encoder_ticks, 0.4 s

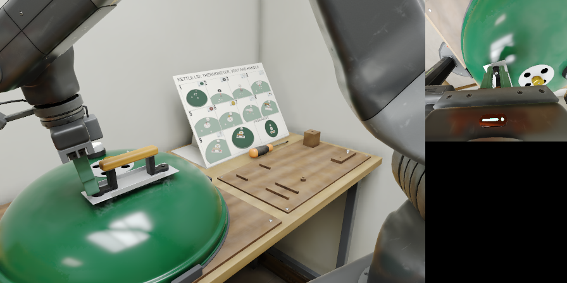R joints -53 42 81 -6 65 143, 435 349 156, 1 -16 -99, 100 5 0, 14. Torso joints 439. Camera -78 359 410, 84 -40 -36, -44 -90 -2
1449,2524,2966,1976,2783,3676,14,439

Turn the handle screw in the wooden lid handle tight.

1430,2487,3048,1920,2669,3183,14,439
